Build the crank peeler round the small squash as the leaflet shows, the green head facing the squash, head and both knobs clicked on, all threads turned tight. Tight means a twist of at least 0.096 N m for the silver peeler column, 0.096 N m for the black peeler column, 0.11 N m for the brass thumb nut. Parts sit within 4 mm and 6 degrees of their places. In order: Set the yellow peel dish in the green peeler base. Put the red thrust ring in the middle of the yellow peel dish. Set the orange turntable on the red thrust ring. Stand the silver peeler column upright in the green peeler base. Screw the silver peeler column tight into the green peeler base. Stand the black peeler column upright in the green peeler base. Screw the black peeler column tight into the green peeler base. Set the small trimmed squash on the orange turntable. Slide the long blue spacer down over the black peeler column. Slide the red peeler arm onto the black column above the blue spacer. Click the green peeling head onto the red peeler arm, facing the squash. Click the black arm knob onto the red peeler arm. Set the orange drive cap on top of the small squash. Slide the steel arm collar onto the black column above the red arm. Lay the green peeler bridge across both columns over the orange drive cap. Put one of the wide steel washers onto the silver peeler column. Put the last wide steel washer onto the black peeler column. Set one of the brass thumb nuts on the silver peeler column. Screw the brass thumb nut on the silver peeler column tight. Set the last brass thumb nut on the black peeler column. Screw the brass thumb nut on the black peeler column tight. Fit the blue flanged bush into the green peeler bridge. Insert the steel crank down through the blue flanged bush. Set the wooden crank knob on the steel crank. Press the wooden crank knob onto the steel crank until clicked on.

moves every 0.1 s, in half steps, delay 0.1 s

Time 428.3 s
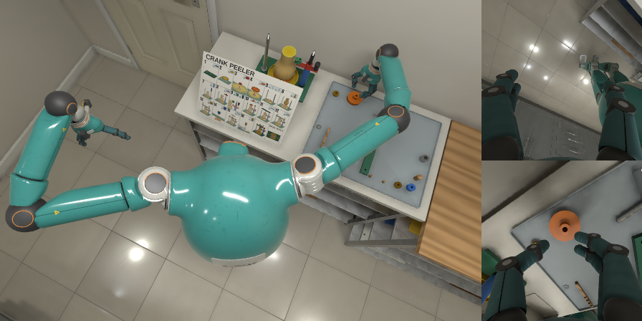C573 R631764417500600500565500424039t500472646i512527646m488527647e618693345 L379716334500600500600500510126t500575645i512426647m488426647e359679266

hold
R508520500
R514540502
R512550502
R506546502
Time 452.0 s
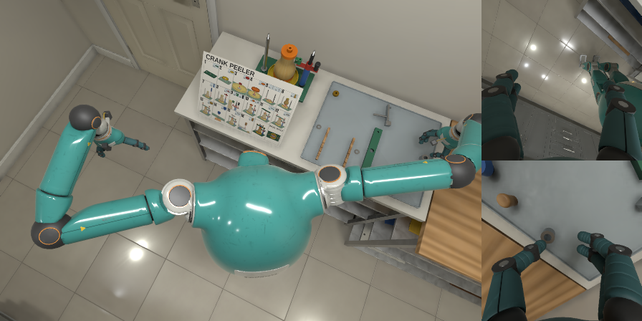C573 R697764347500600500465500593048t500467645i512532647m488532647e645679299 L397716325500600500599500511126t500575645i512426647m488426647e377679256

R514506488500512500500
R506504494500506500500
R502502498
hold
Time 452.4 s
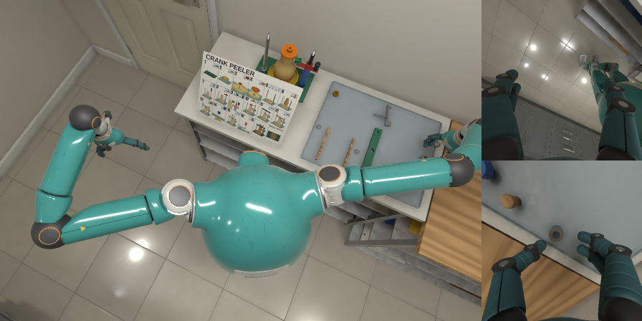C573 R700765344500600500475500597048t500467645i512532647m488532647e645680300 L397716325500600500599500511126t500575645i512426647m488426647e377679256

hold
R502500500500502498500
R502502498
R504502496500504500500
R504502496
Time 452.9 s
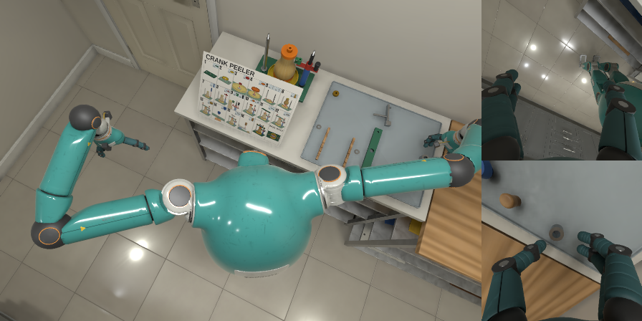C573 R700765344501600500476500597048t500467645i512532647m488532647e645680300 L397716325500600500599500511126t500575645i512426647m488426647e377679256

R504502496498504500500
R504502496498504500500
R504502496500504500500
R504502496
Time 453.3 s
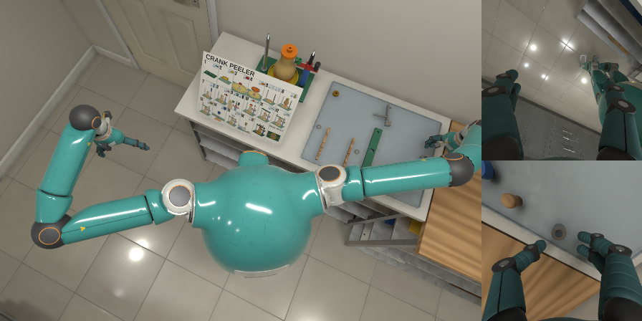C573 R701766343501600500479501598048t500467645i512532647m488532647e645680300 L397716325500600500599500511126t500575645i512426647m488426647e377679256

R504500496500504500500
hold
R502502498500502500500
hold
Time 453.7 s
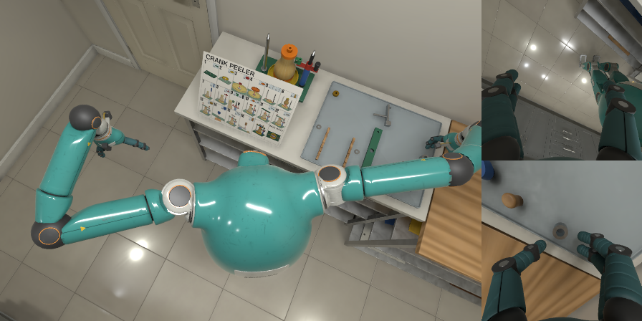C573 R702766342501600500481500598048t500467645i512532647m488532647e645681300 L397716325500600500599500511126t500575645i512426647m488426647e377679256

hold
hold
hold
R500520496
R498538492500502502500
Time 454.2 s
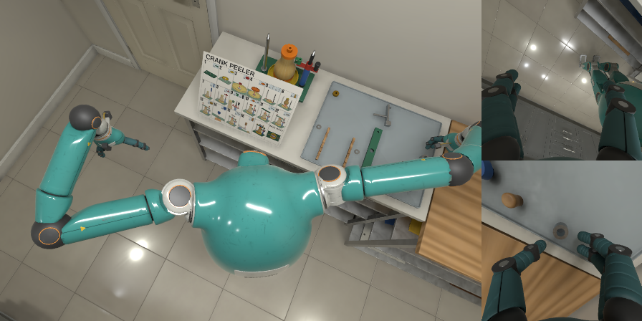C573 R702766342501600500482500598048t500467645i512532647m488532647e645681301 L396716325500600500599500511126t500575645i512426647m488426647e377679256

R498546496
R500544498
R500536500
R500526500
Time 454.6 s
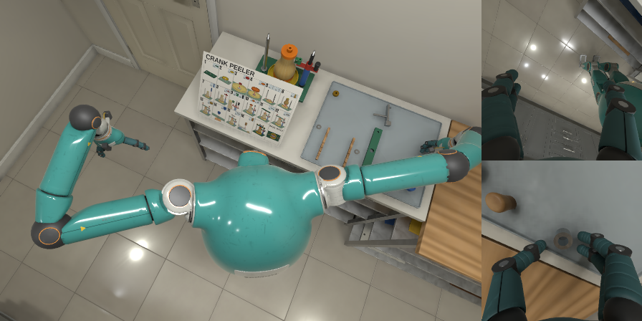C573 R702777341500600500482500598048t500467645i512532647m488532647e646684305 L397716325500600500599500511126t500575645i512426647m488426647e377679256

R500514500
hold
hold
Rt500504500i500495500m500495500
Rt500505500i500494500
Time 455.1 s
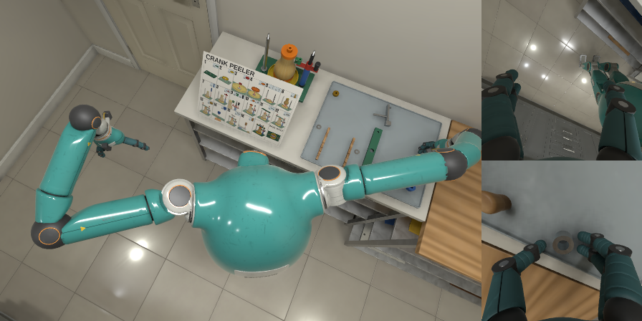C573 R702779341500600500482500598048t500467645i512532647m488532647e646685306 L397716325500600500599500511126t500575645i512426647m488426647e377679256

Rt500505500m500495500
Rt500505500i500494500m500495500
Rt500505500i500494500m500495500
Rt500505500i500494500m500495500
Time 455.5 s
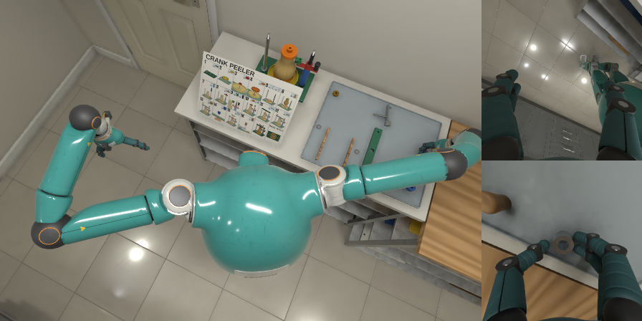C573 R702779341500600500482500598035t500473645i512525647m488525647e646685306 L397716325500600500599500511126t500575645i512426647m488426647e377679256

Rt500505500i500494500m500495500
Rt500505500i500494500m500495500
Rt500505500i500498500m500495500
Rt500499500i500499499m500494500
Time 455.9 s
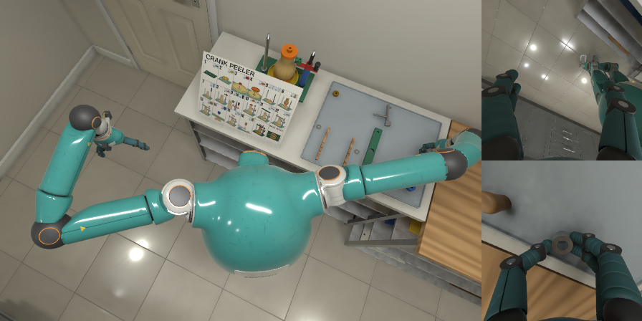C573 R702779341500600500482500598026t500478646i512520648m488520647e646685306 L396716325500600500599500511126t500575645i512426647m488426647e377679256

Rt500505498i500494498m500496499
Rt500513495i500488496m500491496
Rt500516494i500488496m500491496
hold
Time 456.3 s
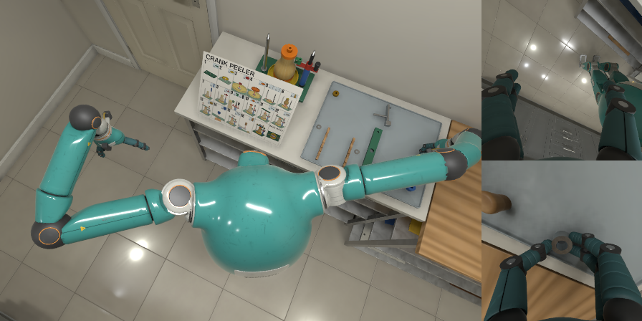C573 R702779341500600500482500598023t500478645i512519647m488518647e646685306 L397716325500600500599500511126t500575645i512426647m488426647e377679256

R500496500m500491497
R498474502i500488496
R490450506500498500500
R470436520500484500500
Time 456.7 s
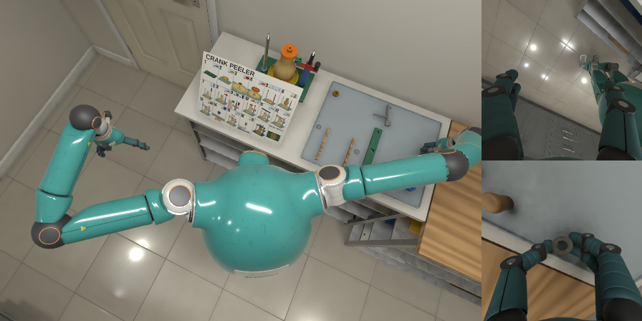C573 R701775341500600500482500598023t500479645i512519647m488518646e646684305 L397716325500600500599500511126t500575645i512426647m488426647e377679256

R448432536500470500500t500515495m500490497e494474454
R436432548500462500500t500517494i500486496m500488496
R432436550500460500500t500519493i500485495m500487495
R430438550500462500500t500519492i500484494m500486495
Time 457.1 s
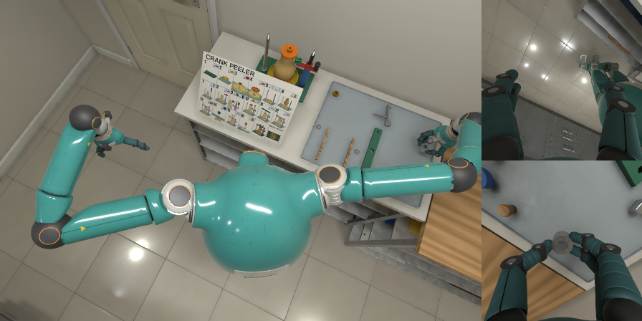C573 R690761349500600500460500592022t500479645i512519647m488518647e645678296 L396716325500600500599500511126t500575645i512426647m488426647e377679256

R430438552500462500500
R430438552500462500500
R428438552500462502500
R428438552500460502500
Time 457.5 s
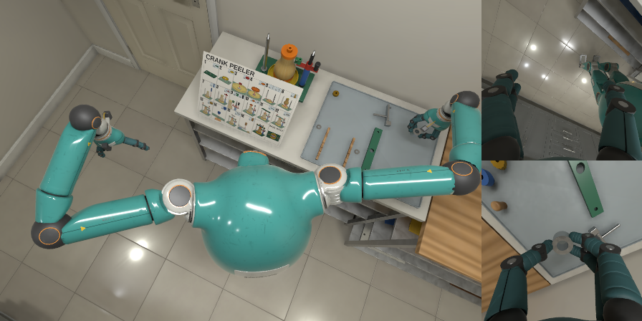C573 R675747361501600500436501577022t500480645i512519647m488518646e644676293 L397716325500600500599500511126t500575645i512426647m488426647e377679256

R428440552500460502500
R430440552500462500500
R430438550500462500500
R428440552500462502500
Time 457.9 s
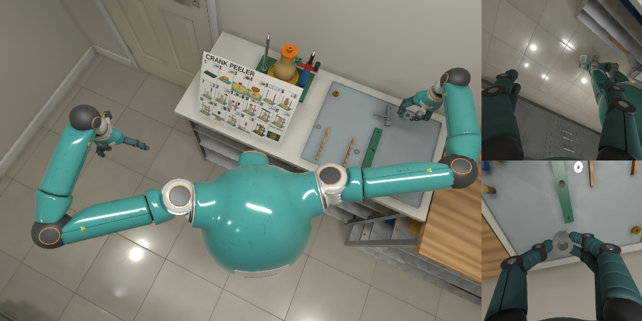C573 R659734372501600500416500555022t500480645i512519647m488518646e644676298 L397716325500600500599500511126t500575645i512426647m488426647e377679256

R428446552500462500500
R426452554500462500500
R426456556500462500500
R424462556500462500500
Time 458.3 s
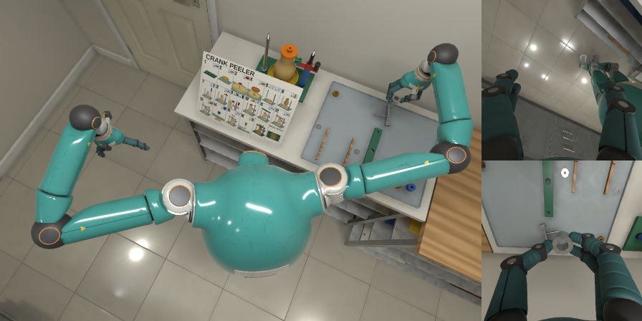C573 R643722384500600500404500529022t500480645i512519647m488518646e643678309 L397716325500600500599500511126t500575645i512426647m488426647e377679256

R422466558500462500500e478502574
R422472558500462500500
R420476560500462500500
R418486560500462500500
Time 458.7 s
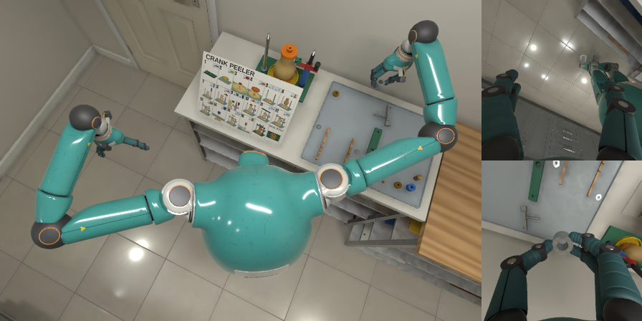C573 R626715397501600500400501500022t500480645i512519647m488518646e639679324 L397716325500600500599500511126t500575645i512426647m488426647e377679256

R416490562500462502500
R416492562500462500500
R414496564502462500500
R414500564502460500500
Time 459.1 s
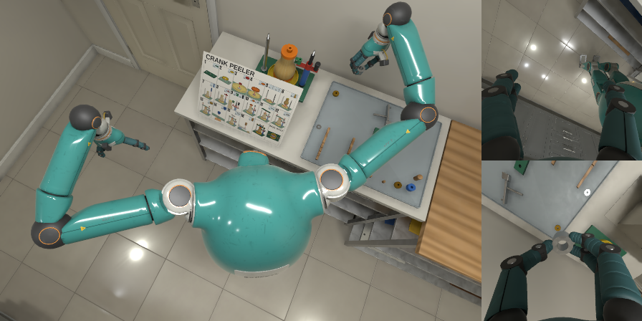C573 R608713410500600499404500471022t500480645i512519647m488518646e630680341 L397716325500600500599500511126t500575645i512426647m488426647e377679256

R414500562500462500500e432486562
R414500564500462500500e422482560
R414498564502462500500
R420500558502464500500
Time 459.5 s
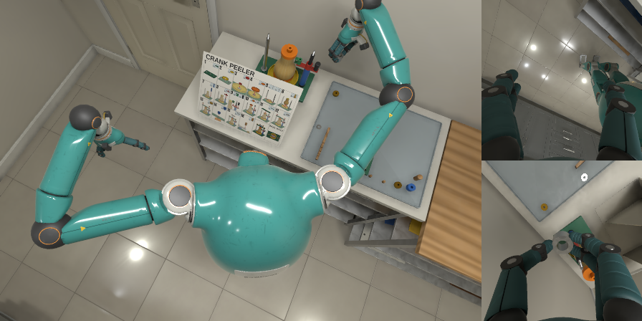C573 R589713424500600499417500445022t500480645i512519647m488518646e614678356 L397716325500600500599500511126t500575645i512426647m488426647e377679256

R428500554502468500500
R442498544502474500500
R452498536500480500500
R468500522500486500500
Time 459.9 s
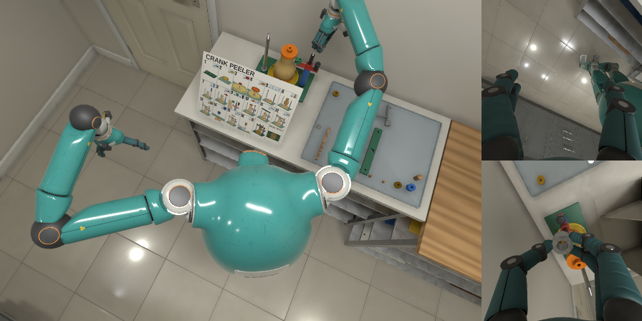C573 R574713435500600500431500427022t500480645i512519647m488518646e596678366 L396716325500600500599500511126t500575645i512426647m488426647e377678256

R480500514502492500500
R492500508502496500500
R494500506500496500500
hold
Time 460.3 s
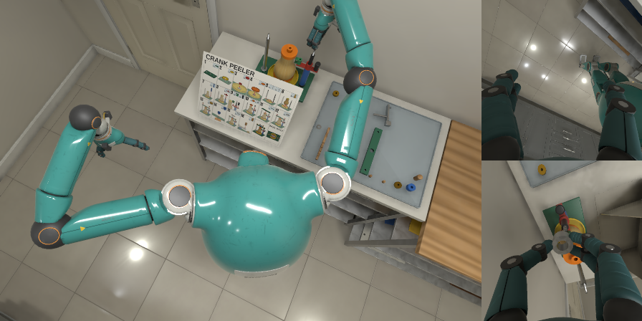C573 R570713438500600500436500423022t500480645i512519647m488518646e588677369 L397716325500600500599500511126t500575645i512426647m488426647e377678256

R496498502
hold
hold
hold
hold
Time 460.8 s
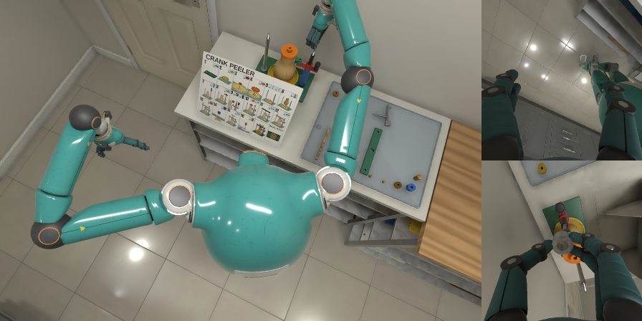C573 R569713438500600500436500423022t500480645i512519647m488518646e586677369 L397716325500600500599500511126t500575645i512426647m488426647e377678256

hold
R506510488498500502500
R512520478496500502500
R510532484
R502536494
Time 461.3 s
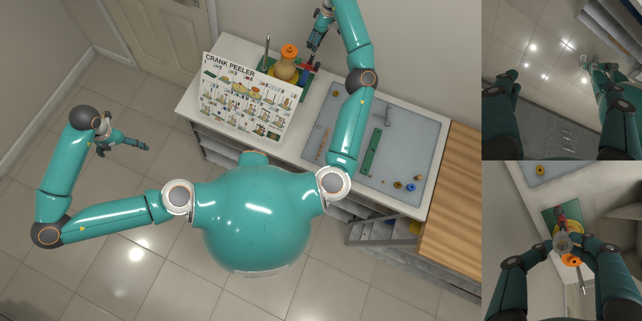C573 R571715436500600498436498423022t500480645i512519647m488518646e591679368 L396716325500600500599500511126t500575645i512426647m488426647e377678256

R498530500
R500518500500500502500
R500510500
R500506500
